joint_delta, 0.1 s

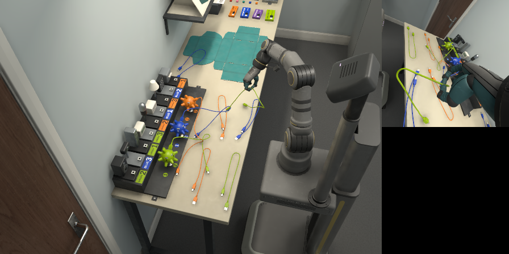R joints 75 19 15 94 30 82 -109, 309 -279 208, -5 6 -100, 74 67 0, 0, tips 16 32 90, 19 42 91, 5 37 53. Torso joints 576. Base. Camera 137 1012 1491, 23 -60 -77, -96 -28 -7

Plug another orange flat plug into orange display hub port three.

R500500500501500500499500t500507497i498494496m500500500 B500500500
